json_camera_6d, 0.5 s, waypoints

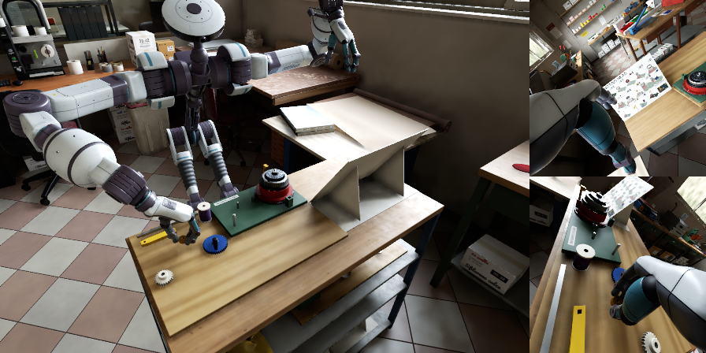R -260 191 957, 0 83 55, 100 -3 6, 18, tips 21 38 153, 33 77 155, 9 75 155. L 305 -465 1264, 0 83 56, -49 -49 72, 119, tips 21 14 152, 30 -130 154, 6 -130 154. Base. Camera 746, 0 -83 -56
{"right": {"position": [-0.260, 0.191, 0.957], "rotation": [-0.067, -0.553, 0.830, 0.998, -0.034, 0.057], "gripper": 0.018, "thumb": [0.021, 0.038, 0.153], "index": [0.033, 0.077, 0.155], "middle": [0.009, 0.075, 0.155]}, "left": {"position": [0.305, -0.465, 1.264], "rotation": [-0.872, 0.274, -0.406, -0.490, -0.489, 0.722], "gripper": 0.119, "thumb": [0.021, 0.014, 0.152], "index": [0.030, -0.130, 0.154], "middle": [0.006, -0.130, 0.154]}, "base": [0.000, 0.000, 0.000]}

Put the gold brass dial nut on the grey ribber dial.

{"right": {"position": [-0.179, 0.116, 0.990], "rotation": [-0.068, -0.553, 0.830, 0.998, -0.034, 0.059], "gripper": 0.002, "thumb": [0.022, 0.052, 0.149], "index": [0.032, 0.070, 0.153], "middle": [0.009, 0.069, 0.152]}, "left": {"position": [0.306, -0.465, 1.264], "rotation": [-0.872, 0.274, -0.406, -0.490, -0.489, 0.722], "gripper": 0.119, "thumb": [0.021, 0.014, 0.152], "index": [0.030, -0.130, 0.154], "middle": [0.006, -0.130, 0.154]}, "base": [0.000, 0.000, 0.000]}
